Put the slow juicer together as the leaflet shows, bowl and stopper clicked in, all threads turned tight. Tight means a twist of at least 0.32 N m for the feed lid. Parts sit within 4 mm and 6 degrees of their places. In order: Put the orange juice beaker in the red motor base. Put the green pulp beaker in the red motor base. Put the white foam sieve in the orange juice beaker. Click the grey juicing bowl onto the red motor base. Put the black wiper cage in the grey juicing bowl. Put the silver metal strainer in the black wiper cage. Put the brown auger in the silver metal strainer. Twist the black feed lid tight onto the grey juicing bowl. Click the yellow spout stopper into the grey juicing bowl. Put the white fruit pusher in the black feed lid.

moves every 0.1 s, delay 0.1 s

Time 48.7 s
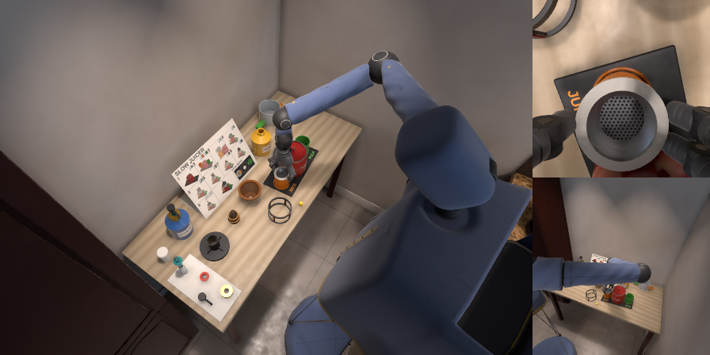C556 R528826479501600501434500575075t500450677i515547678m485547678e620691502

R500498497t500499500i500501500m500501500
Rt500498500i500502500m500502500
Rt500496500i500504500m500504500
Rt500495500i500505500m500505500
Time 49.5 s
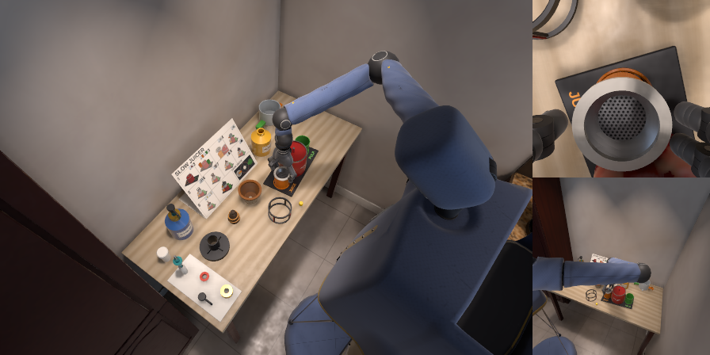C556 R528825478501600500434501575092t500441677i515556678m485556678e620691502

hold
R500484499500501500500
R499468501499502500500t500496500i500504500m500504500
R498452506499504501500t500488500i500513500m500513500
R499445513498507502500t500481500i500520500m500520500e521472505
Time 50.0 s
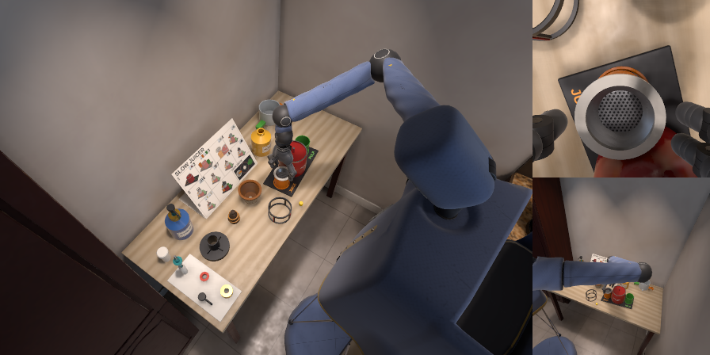C556 R528819479501600500435501576095t500440677i515558678m485558678e622688503

R497446526497510504500t500483500i500518500m500518500
R496457537497513504500t500489500
R494472550497515504500
R493485559497515505500t500498500
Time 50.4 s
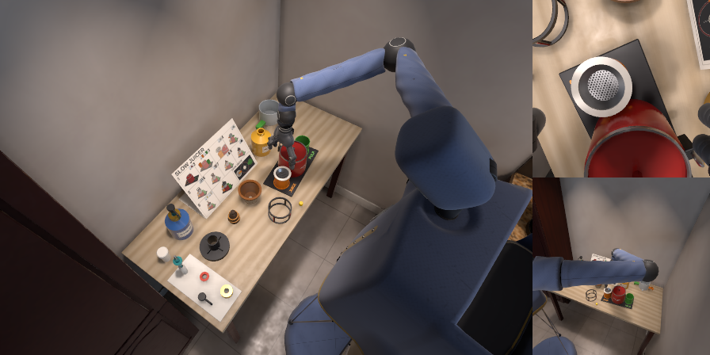C556 R527799489496600497446500584136t500420677i515579679m485579679e631678504

R492497563497516506500e515502499
R493505563498516507500e508505500
R493509563499516507500e506508499
R493510563500516507500
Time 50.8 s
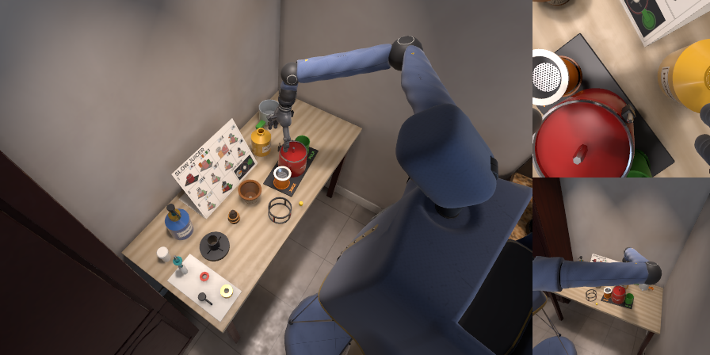C556 R524796512488599494464502593139t500418677i515580679m485579679e637677504

R493508564500516507500
R493511563501516507500
R493511563501517507500e490515498
R493510563502517507500e486514498
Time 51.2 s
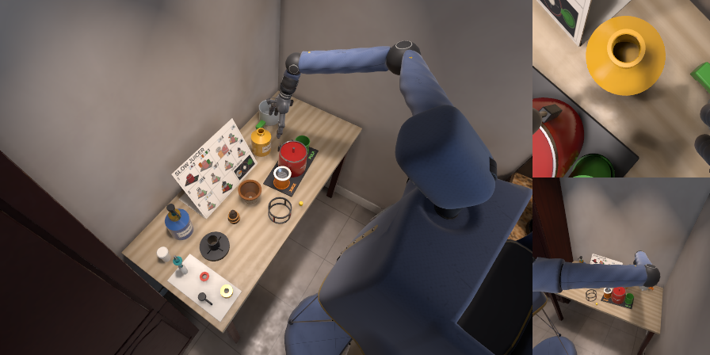C556 R521801542476597496489502599139t500418677i515580679m485579679e636683504

R492510562502516507500e481516497
R492510562503516507500e476519497
R493510562503516507500e471520496
R493510561503515507500
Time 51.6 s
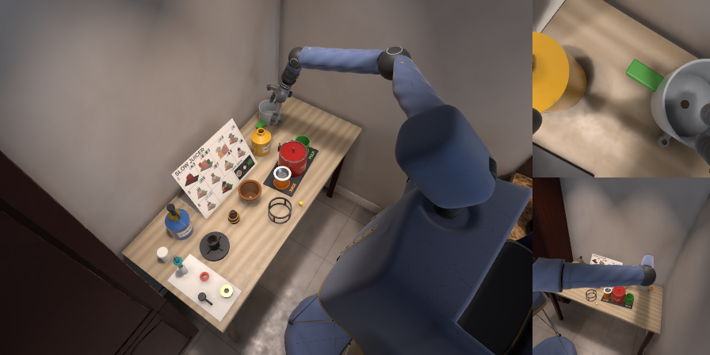C556 R518805570467594503512501599139t500418677i515580679m485579679e628688503

R493511553503512505500
R494515541503508503500e453528488
R496520524503506502500e461528488
R500524511503505501500
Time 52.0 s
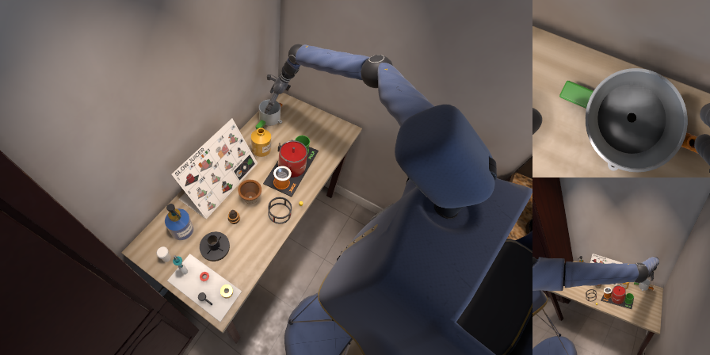C556 R515810591462592509527502596139t500418677i515580679m485579679e613696501

R500515503
hold
hold
hold
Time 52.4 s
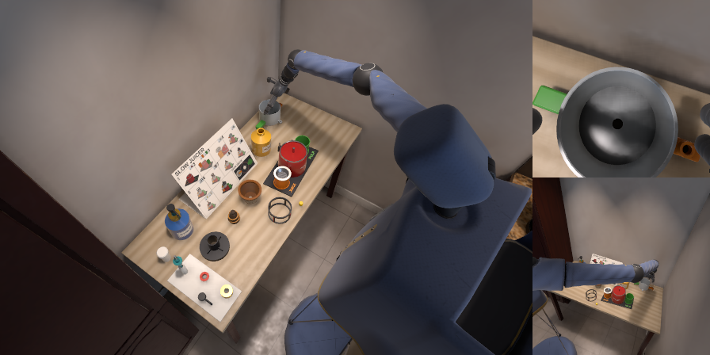C556 R515817597461591514532500595139t500418677i515580679m485579679e608701499

R499511496500500501500
R498523495
R498530495
R499525496
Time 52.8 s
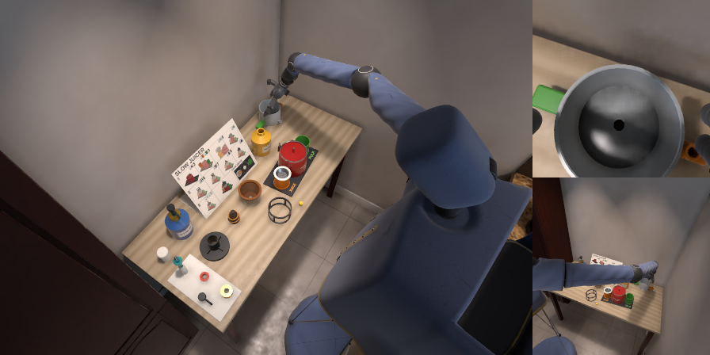C556 R514822596460591513532500595139t500418677i515580679m485579679e606705497

R501515496
hold
hold
hold
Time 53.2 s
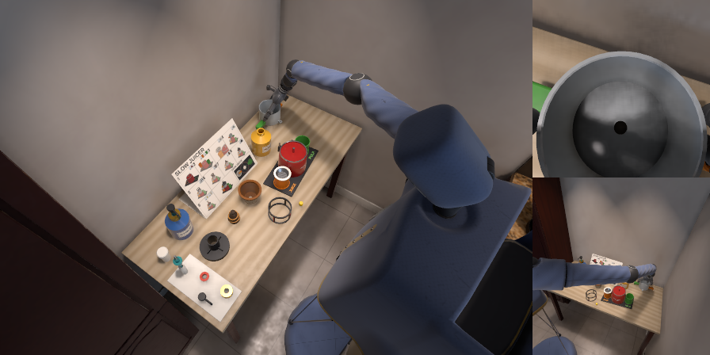C556 R514830596460591513532500595139t500418677i515580679m485579679e601710494

R502498496t500505500i500497500m500497500
R503498496t500513500i500489500m500489500
hold
Rt500508500i500491500m500491500
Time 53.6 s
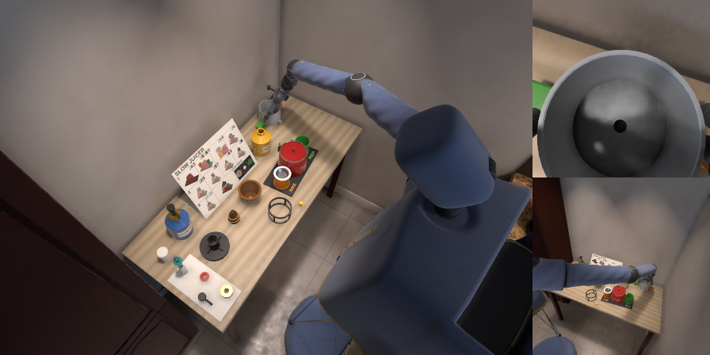C556 R514830596460591514532500595129t500424677i515575679m485575679e601710495

Rt500500501i500498500m500497500
Rt500514503i500488502m500488502
Rt500529502i500479502m500479502
Rt500533501i500476501m500475501
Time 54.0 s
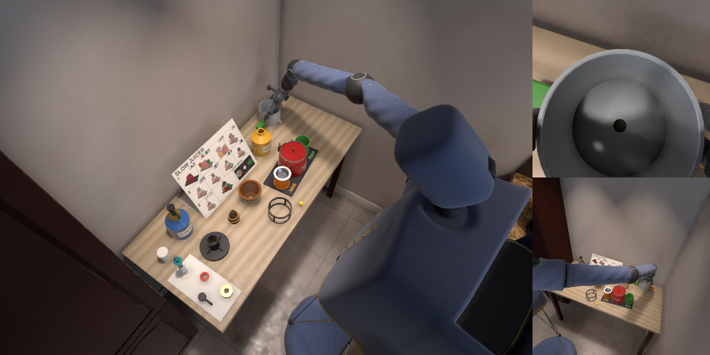C556 R514830596460591514532500595123t500425677i515571678m485571678e602709495

R502498495t500535499i500472500m500472500
Rt500535499
hold
R501497496
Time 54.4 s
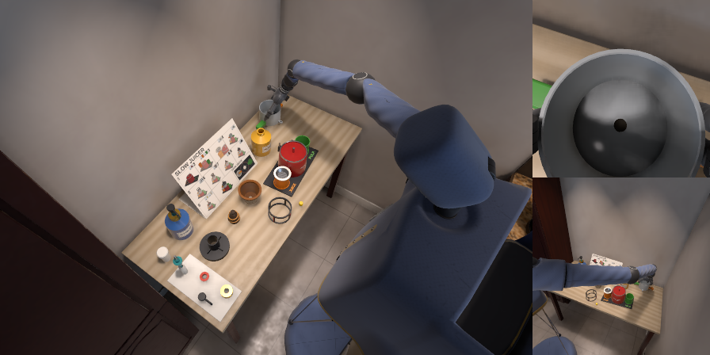C556 R515830596460591514532500595120t500428677i515570678m485570678e603709495

hold
hold
R501483496500496500500
R502468495500491500500
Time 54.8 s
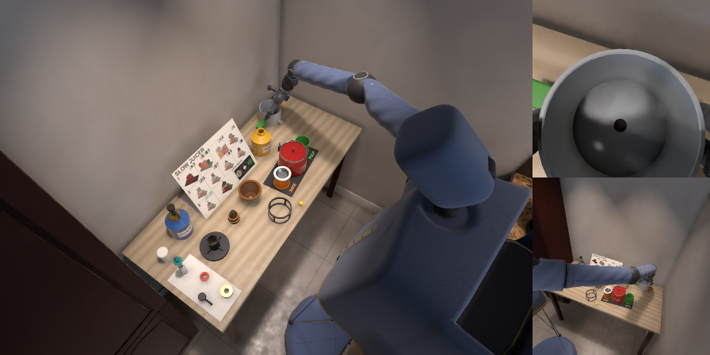C556 R515830596460591514532500595120t500428677i515570678m485570678e604709495

R507452493500483500500e504471508
R514447487500475500500e505465510
R521451482500467500500e498467507
R525463476499463500500e488473503
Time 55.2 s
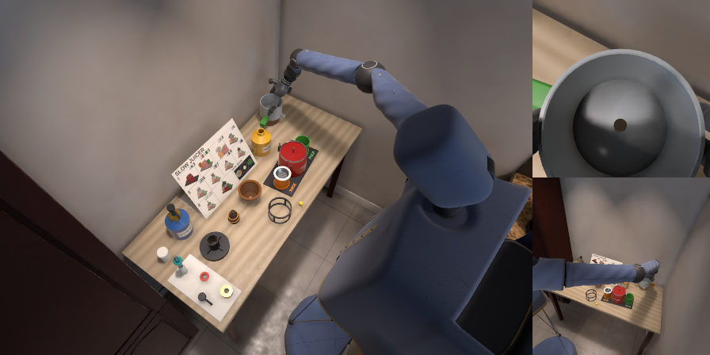C556 R516817594459591507515499599120t500428677i515570678m485570678e612697500

R527475471499461500500e483478502
R528481469499461499500e479479499
R528483466499461499500
R527482464499461499500
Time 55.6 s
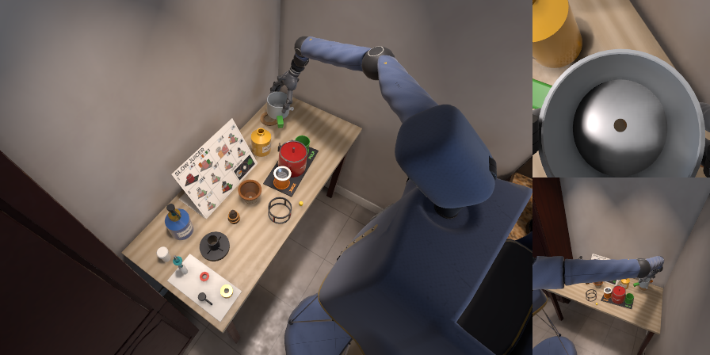C556 R528803582462591483457498590120t500428677i515570678m485570678e614685503

R525482463499461499500
R523482461499461499500e470483496
R519482459499461499500e468486496
R516482458498461499500e467481494
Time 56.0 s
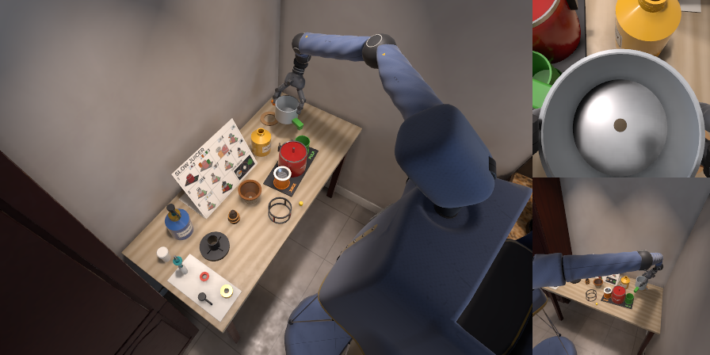C556 R538796567477591466415498553120t500428677i515570678m485570678e612673503

R513482457498461499500e468477494
R511482456499461499500e473476494
R508482454499460499500e472474493
R506483453499460498500
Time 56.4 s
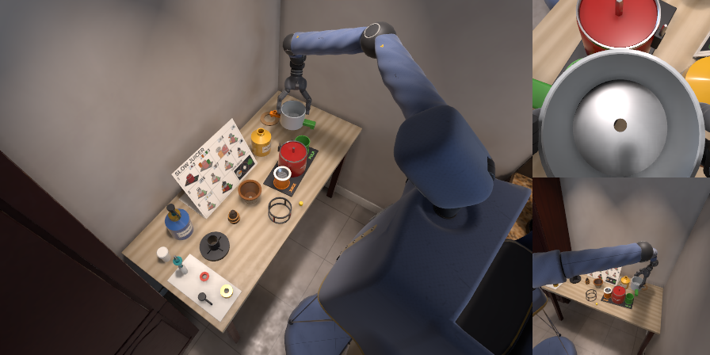C556 R544790550498591459400498500120t500428677i515570678m485570678e608661503

R503483454500461498500
R500482454500461499500
R499483453499461499500e480478492
R496483453499462499500
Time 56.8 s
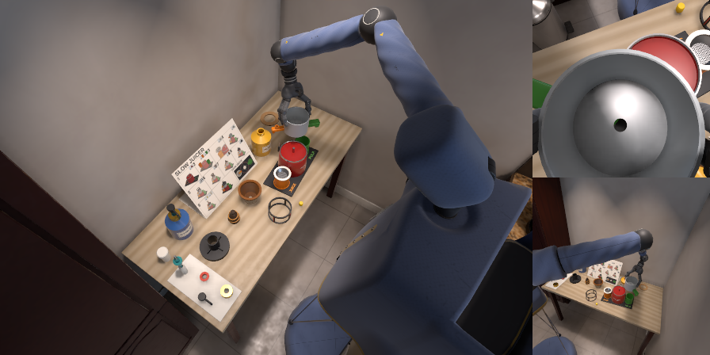C556 R546784534519591464412499452119t500428677i515570678m485570678e602646500

R494485455499464499500
R494487458500468499500
R494498463500476499500
R495509471499483499500
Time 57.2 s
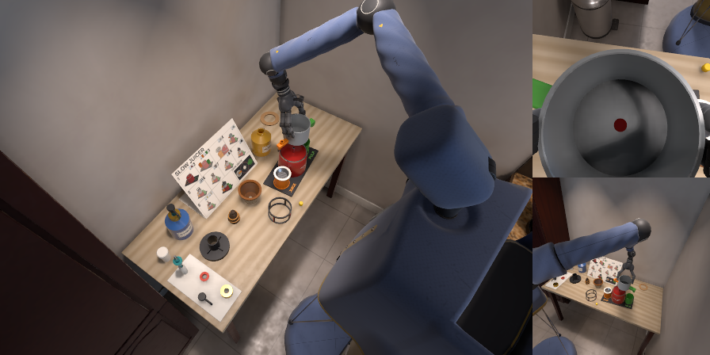C556 R544778514537591481454500411119t500428677i515570678m485570678e596635497

R497520481499486500500
R498524489499487500500e492525503
R500517495500492500500
hold
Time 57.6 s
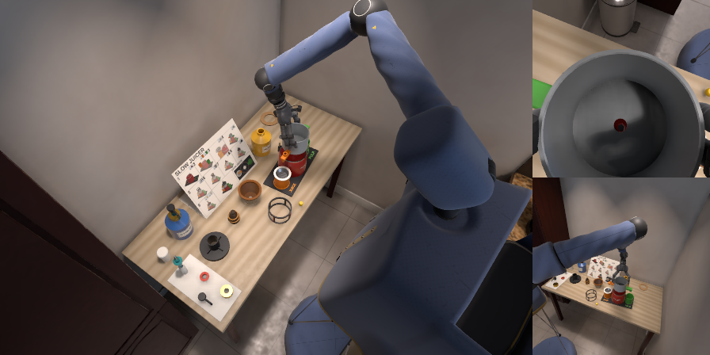C556 R543784506540591489474500403119t500428677i515570678m485570678e591639496

hold
hold
hold
hold
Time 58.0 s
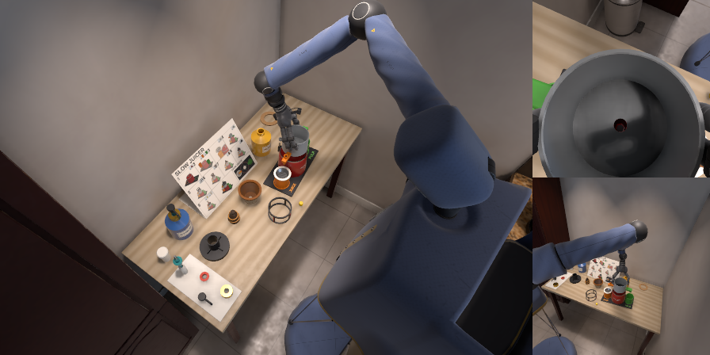C556 R543788506541591491479500402119t500428677i515570678m485570678e591641496

R499498500
R499498501
R499498500
hold
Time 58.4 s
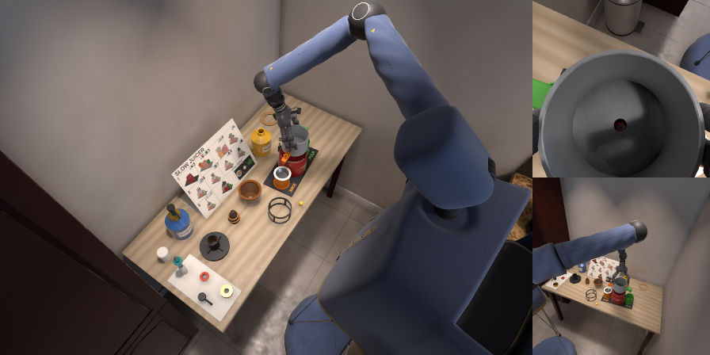C556 R543788506541591490478499402119t500428677i515570678m485570678e591641496

hold
hold
R500502497501500500500
R500506496502500501500
R500510496
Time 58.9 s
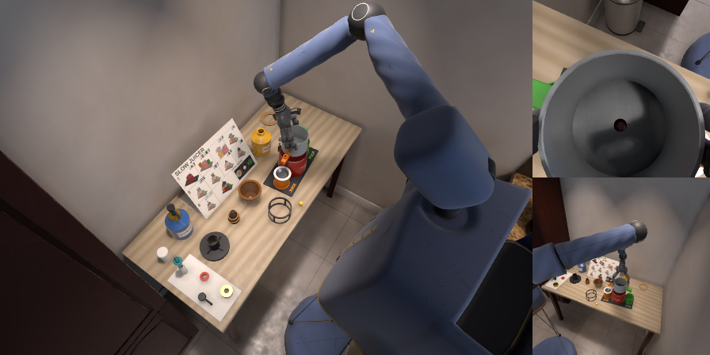C556 R542789506541591491478500402119t500428677i515570678m485570678e591641496

R500511498
R500513498
R500513499
R500512499
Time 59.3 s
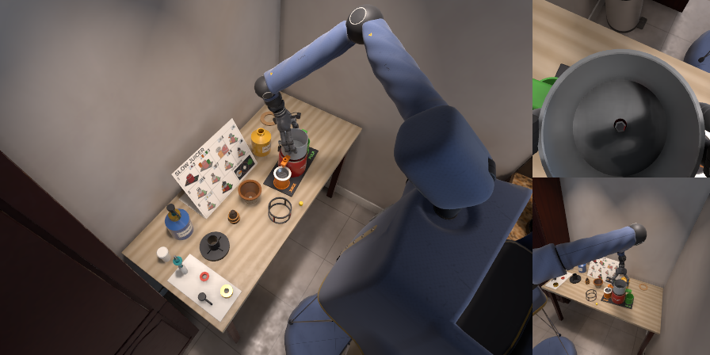C556 R542794505540591492478501402119t500428677i515570678m485570678e590645497

R500510498
R500506498
hold
hold
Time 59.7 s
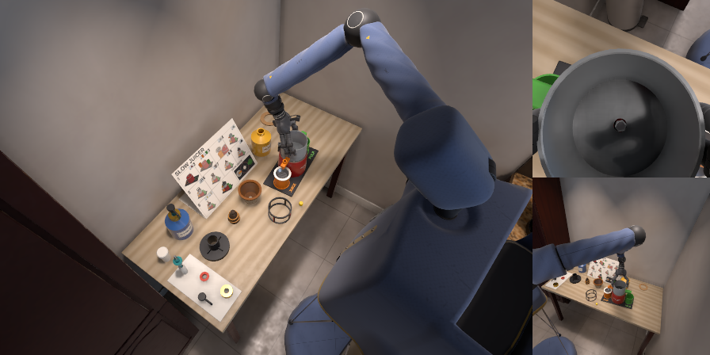C556 R542798506540591492479501402120t500428677i515570678m485570678e589648497

R501507499t500541499i500467500m500467500
R501511499t500543498i500466500m500465500e500516502
R501514498i500465500e501523503
R502517498t500543498e501525503
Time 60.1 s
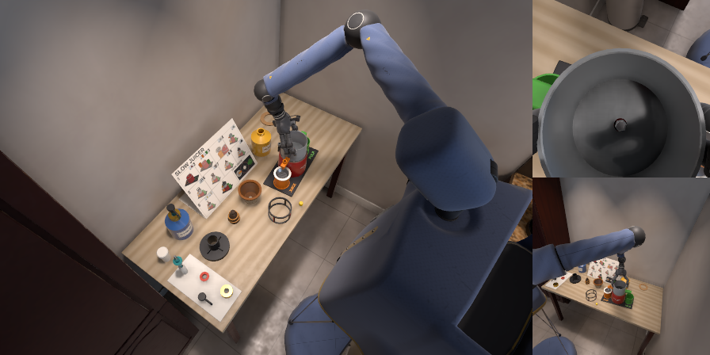C556 R542798506540591492478501402119t500428677i515570678m485570678e589649497

R502517498
Rt500542499i500466500m500466500
hold
Rt500540499i500467500m500467500
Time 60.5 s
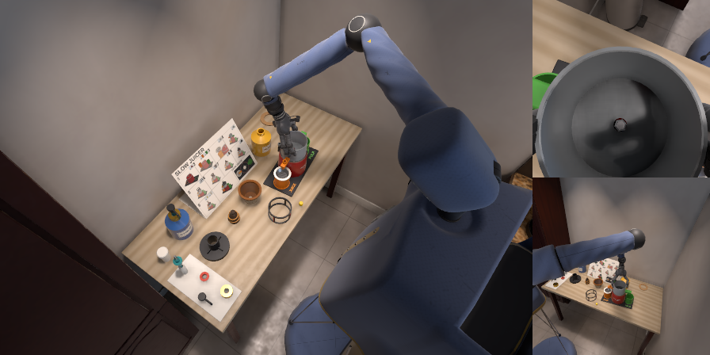C556 R542799506540591492479501402119t500428676i515570678m485570678e590652498

R502513498t500539499i500468500m500468500
R502508498t500538499i500469500m500469500
R502503498t500537500m500470501
R502499498t500536500i500471501m500471501
R502495498t500535500
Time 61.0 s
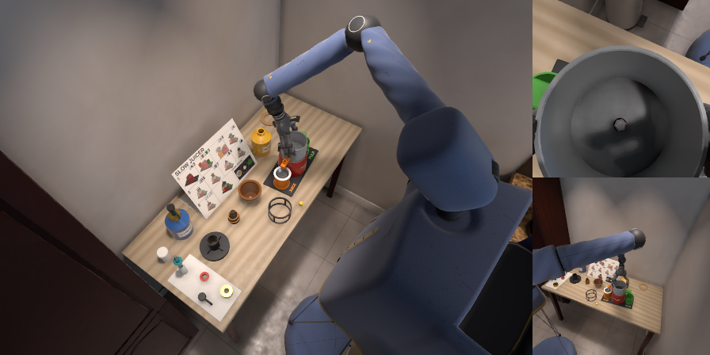C556 R542799506540591492479500402119t500428676i515570678m485570678e590652498

R502494498m500472501
hold
Rm500471500
Rt500536500m500470500
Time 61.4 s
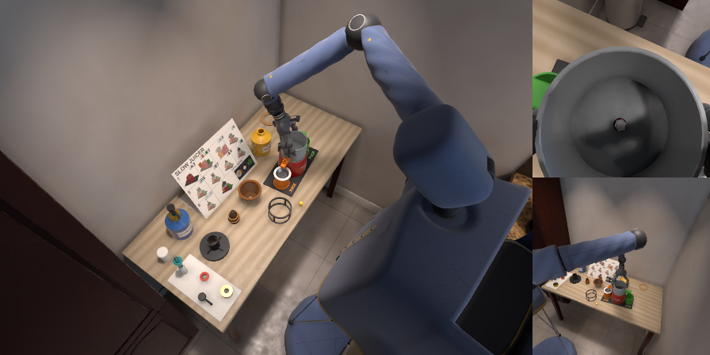C556 R542799506540591491479500402119t500428676i515570678m485570678e592652498

Rt500527501i500477501m500478501
R501497498t500509501i500492501m500493501
R501498498t500499500i500501500m500501500
Rt500498500i500502500m500502500
R501498499t500498500i500504500m500504500
Rt500497500i500504500m500504500
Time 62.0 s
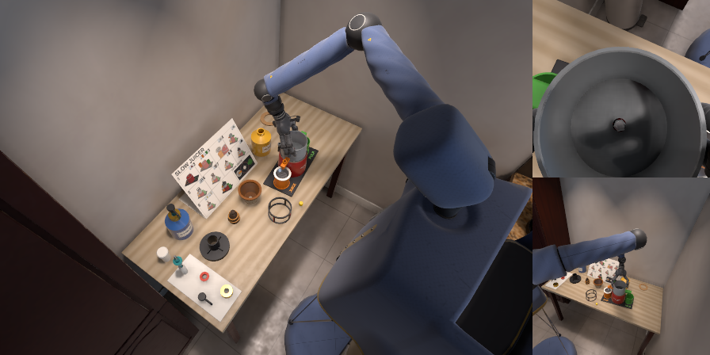C556 R542799505540591492479500402124t500425676i515572678m485571678e592652498

Rt500494500i500506500m500507500
Rt500496500m500504500
hold
hold
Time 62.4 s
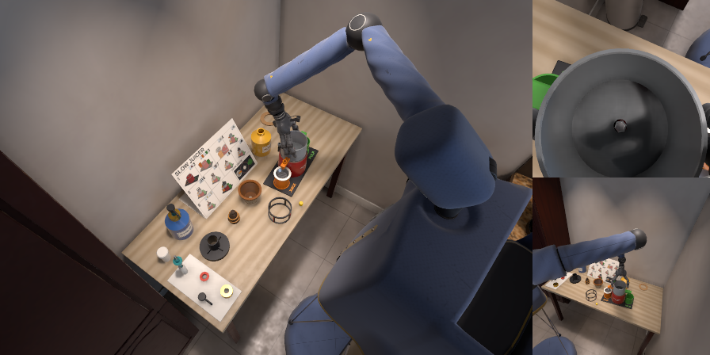C556 R542799506540591492478501402136t500419676i515577678m485578678e592652498

Rt500501501
R500496499
R500485499t500501500
R500472497
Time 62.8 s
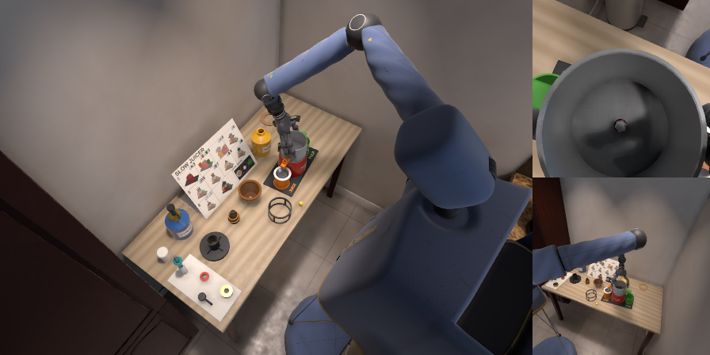C556 R542798506540591492478501402135t500420677i515578678m485578678e592652498

R498465491500500501500e506481499
R497468481501499502500t500504500i500496500m500496500e508480499
R493476467504499505500t500505501i500496501m500496501e511484500
R490486453507498509500t500518503i500486502m500486502e516489502
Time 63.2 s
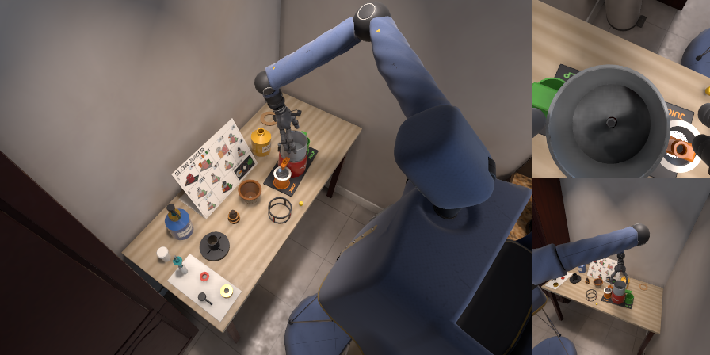C556 R541786501538592494479502402131t500423676i515576678m485576678e596643498

R488492442511498515500t500503501i500497501m500497501e520492503
R487494436514497519500t500515501i500487501m500487501
R487495433512496520500t500493498i500504498m500505498
R486498433508496518500t500503500i500497500m500497500e507516505
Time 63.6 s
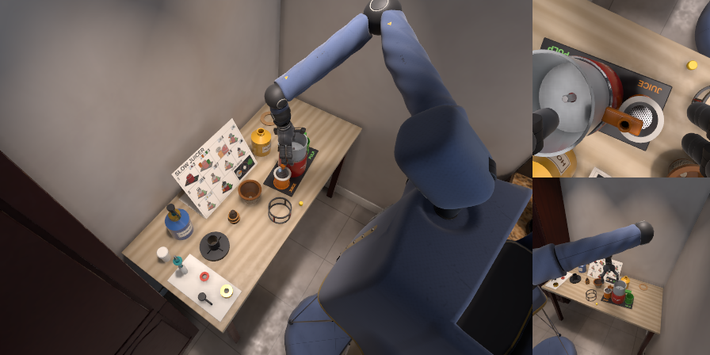C556 R536783481520597509481513403113t500433679i515568680m485568680e603638499

R486503439501496512500t500490498i500508498m500508498e500527505
R486510443495496505500i500505499m500505499
R486520448491496500500i500505499
R486531450489496497500
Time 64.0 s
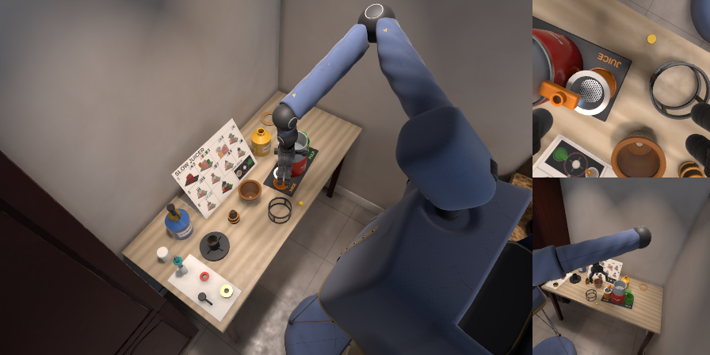C556 R529785453502599513485514402122t500427677i515572678m485572678e600645500

R490543457489496497500e476537497
R493552466492497499500
R496558478495497502500
R499561487497497504500e499548500
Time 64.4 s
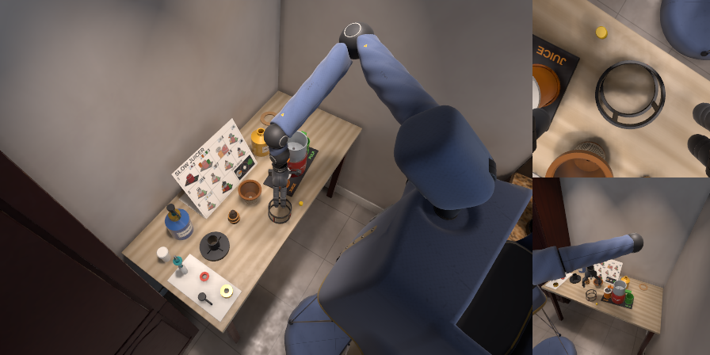C556 R524805436505600501490502400125t500425677i515573678m485573678e587660498

R501553495499498504500
R502540499500499504500
R501523500
R501509499
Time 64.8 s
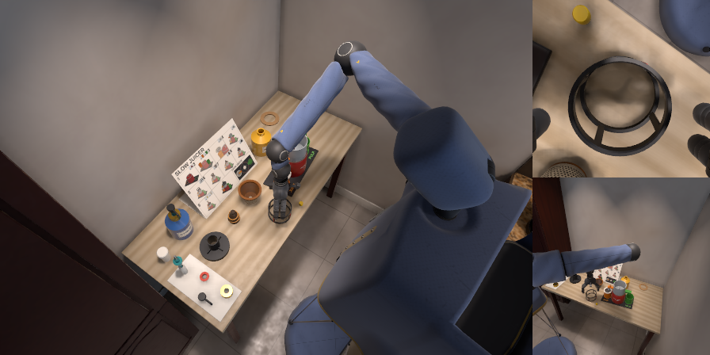C556 R524825435500600499493499400125t500425677i515573678m485573678e586676497

hold
hold
R500506499
R501514500
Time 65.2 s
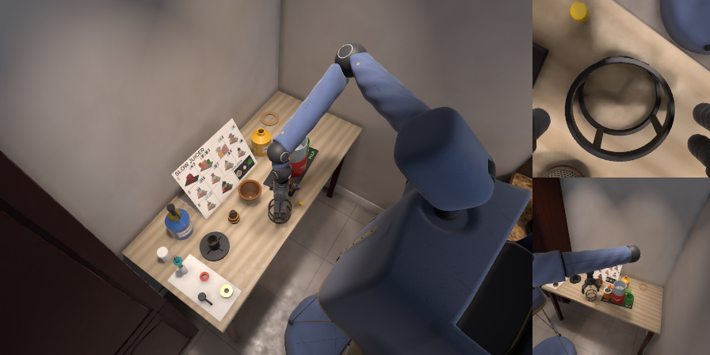C556 R524827434500600499493499400125t500425677i515573678m485573678e587679497

R501517500
R501515500e506517500
R501508500e508513501
R501503499e507509501
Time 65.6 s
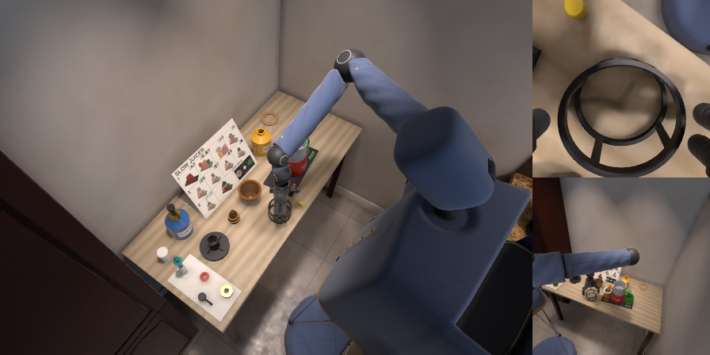C556 R524834435500600499493499400125t500425677i515573678m485573678e587684497

Re503502501
hold
Rt500506500i500496500m500496500
Rt500514500i500488500m500488500
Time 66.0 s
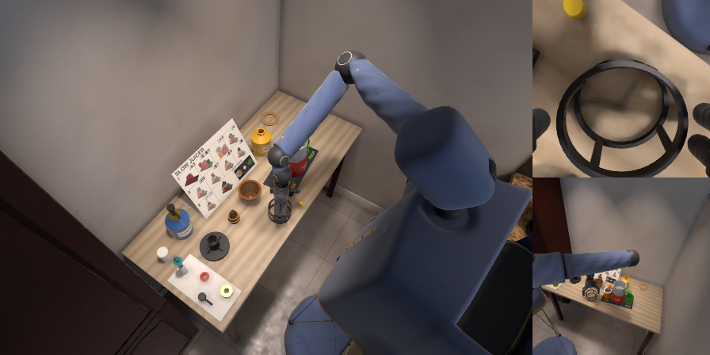C556 R524834435500600499493499400125t500425677i515573678m485573678e588686497

R500498499i500488500m500488500
Ri500495500m500495500
Rt500496500i500499500m500499500
Rt500499501i500497501m500496501
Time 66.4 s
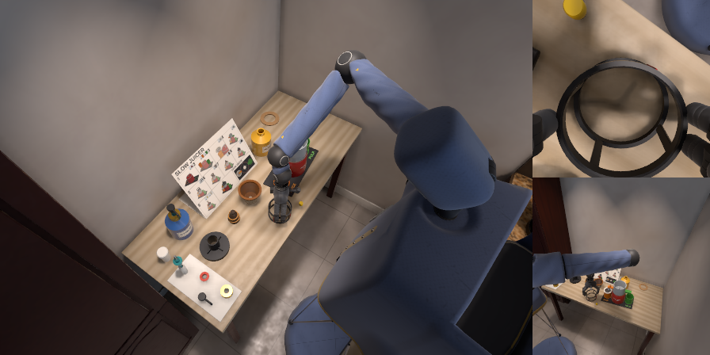C556 R524834435500600499493499400108t500434676i515565678m485565678e588686497

Rt500501501
Rt500506500i500495500m500494500
Rt500506500
Ri500496500
hold
R500496499
R500485499
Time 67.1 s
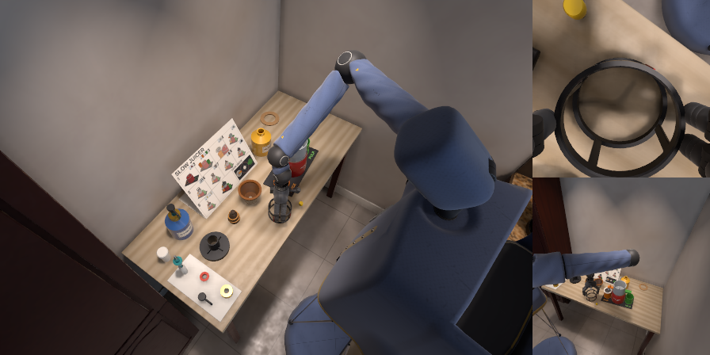C556 R524834435500600499493499400108t500432677i515563678m485563678e588686497

R499472499
R499456499e508471506
R501445499e508463505
R500438501e512457507
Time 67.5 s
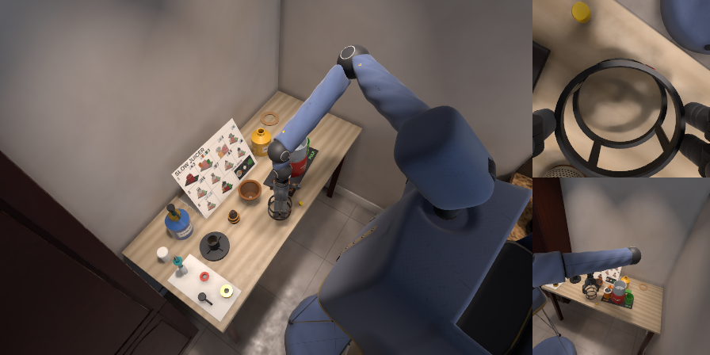C556 R524823435499600499493499400108t500432677i515563678m485563678e590679498

R501438504
R503439511
R505441517e529459506
R507446527e536460506
